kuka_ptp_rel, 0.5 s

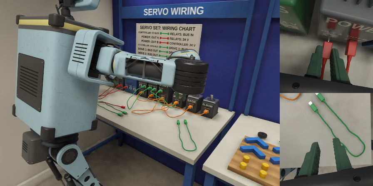R joints 82 86 -72 125 77 -72 33, 397 -401 221, 31 5 -95, 14 -99 -1, 25. L joints 85 39 -97 52 79 -40 20, 674 394 61, 50 -1 -87, -1 -100 0, 15. Torso joints 498. Base. Camera -427 -811 566, 72 60 -34, 64 -77 2

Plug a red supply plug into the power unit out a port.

R: PTP_REL {A1 0.03, A2 -0.41, A3 0.00, A4 -0.38, A5 -0.04, A6 -0.18, A7 -0.02}
L: PTP_REL {A1 -1.06, A2 -5.68, A3 3.02, A4 -11.32, A5 5.01, A6 -0.78, A7 -8.97}
L: GRIP(0.0)
